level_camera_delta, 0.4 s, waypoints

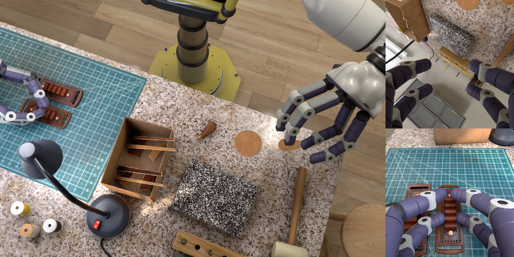R -485 1021 419, 71 66 -25, -33 0 -94, 6, tips 29 -18 233, 29 13 231, -29 26 235, -29 -23 235. L 277 838 259, -63 57 -52, 76 59 -28, 75, tips 29 51 235, 29 -50 235, -29 -50 235, -29 50 235. Camera 1072, 0 95 33, 100 0 0

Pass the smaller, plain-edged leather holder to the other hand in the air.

R500498500499499499497t500501500i500498499m500488496r500511496 L488502498486517481501t500500500i500500500m500500500r500500500
